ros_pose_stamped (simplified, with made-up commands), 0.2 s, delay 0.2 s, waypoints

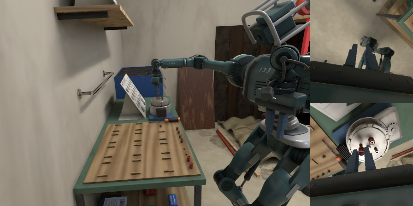R 489 -536 170, -1 1 -100, -39 -92 0, 15. L 298 361 266, -1 0 -100, 30 -95 -1, 21. Base. Camera 703 823 536, -13 -94 -30, -99 16 -5
right_pose: {position: {x: 0.4886, y: -0.5364, z: 0.1701}, orientation: {x: -0.980, y: 0.199, z: 0.007, w: 0.003}}
right_gripper: {position: 0.0150}
left_pose: {position: {x: 0.2976, y: 0.3614, z: 0.2664}, orientation: {x: -0.988, y: -0.152, z: 0.004, w: 0.002}}
left_gripper: {position: 0.0210}
base: {forward: 0.0000, left: 0.0000, turn_left: 0.000}

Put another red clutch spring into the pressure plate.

right_pose: {position: {x: 0.4886, y: -0.5364, z: 0.1669}, orientation: {x: -0.980, y: 0.199, z: 0.006, w: 0.003}}
right_gripper: {position: 0.0100}
left_pose: {position: {x: 0.2982, y: 0.3614, z: 0.2663}, orientation: {x: -0.988, y: -0.154, z: 0.003, w: 0.004}}
base: {forward: 0.0001, left: -0.0001, turn_left: 0.000}
